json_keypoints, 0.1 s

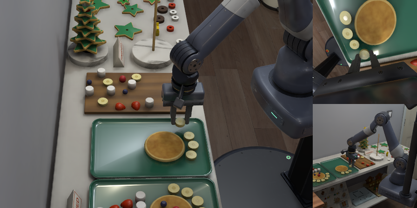R 491 70 48, -1 0 -100, 96 -26 -1, 29. Base. Camera 987 1022 1081, -30 -68 -68, -93 36 5
{"arm": {"points": [491.9, 70.0, 168.3, 467.3, 76.1, 48.5, 514.4, 63.3, 48.1]}, "base": [0.0, 0.0, 0.000]}

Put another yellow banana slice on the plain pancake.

{"arm": {"points": [491.6, 69.4, 165.2, 467.2, 75.6, 45.4, 513.9, 62.8, 45.1]}}
